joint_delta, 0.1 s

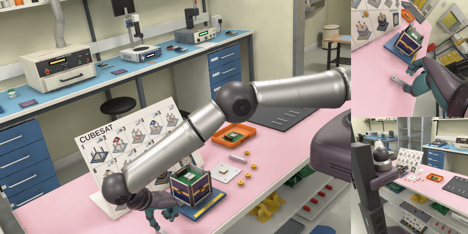R joints -57 87 7 30 -28 97 151, 431 445 922, 1 -4 -100, 6 -100 5, 33, tips 15 23 124, 24 70 125, 6 71 126, -10 40 66, -21 39 59. Torso joints 851. Base. Camera -223 833 1585, 73 -55 -41, -64 -75 -14

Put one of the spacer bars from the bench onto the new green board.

R497517499484499498496490t500505500i500496500m500494500r500500500l500500499 B500500500
